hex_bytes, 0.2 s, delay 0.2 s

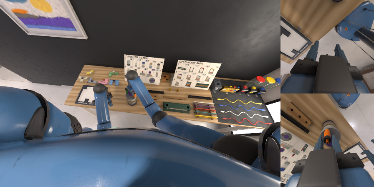R -54 706 377, 0 100 0, -68 -1 -74, 32. L -261 746 304, 0 100 0, 52 0 -86, 56. Base. Camera 947, 0 89 46, 100 0 0

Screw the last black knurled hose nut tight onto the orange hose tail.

8008037F5802808293A9F800800800800800800685800800800
